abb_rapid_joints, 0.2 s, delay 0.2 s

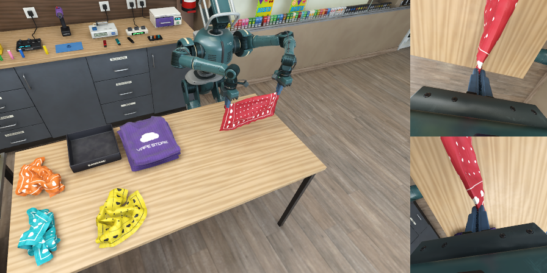R joints 115 28 -107 72 -68 93 -49, 546 -176 257, 0 -1 -100, 100 0 0, 2. L joints 116 27 -109 72 113 -92 -49, 546 171 256, 1 0 -100, -100 1 -1, 3. Torso joints 352. Base. Camera 1435 -786 1102, -61 34 -72, 43 90 6
T_ROB_R: MoveAbsJ [115.2,27.9,-106.9,71.7,-67.9,93.1,-48.8], vmax, fine, tool0;
T_ROB_R: g_MoveTo 2.4;
T_ROB_L: MoveAbsJ [116.1,27.3,-108.6,71.8,113.5,-91.6,-49.5], vmax, fine, tool0;
T_ROB_L: g_MoveTo 2.7;
Set_torso [351.8];
Set_base [0.0,0.0,0.0];

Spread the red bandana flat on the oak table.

T_ROB_R: MoveAbsJ [112.7,24.9,-108.7,65.0,-68.1,91.4,-53.0], vmax, fine, tool0;
T_ROB_R: g_MoveTo 0.0;
T_ROB_L: MoveAbsJ [112.8,24.6,-108.8,65.2,112.1,-90.6,-53.2], vmax, fine, tool0;
T_ROB_L: g_MoveTo 0.0;
Set_base [0.0,-0.1,0.0];
